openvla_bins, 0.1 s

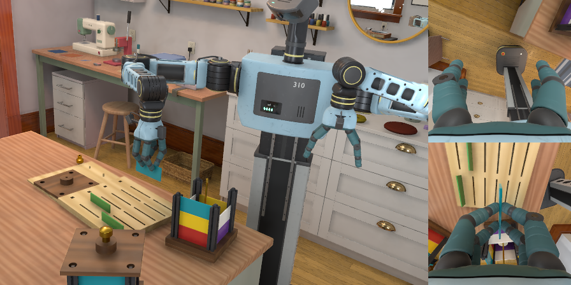R -185 60 1282, -9 93 36, 59 -24 77, 0, tips 19 -6 131, 19 8 131, -19 7 132, -19 -7 131. L 310 33 1183, -8 93 36, -96 -17 24, 112, tips 19 66 131, 19 -66 131, -19 -66 131, -19 66 131. Base. Camera 712, 8 -93 -36

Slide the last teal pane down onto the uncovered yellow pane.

146 124 121 129 125 127 0 128 128 128 128 128 128 128 128 128 128 128 128 128 128 128 128 128 128 255 128 128 128 128 128 128 128 128 128 128 128 128 128 128 128
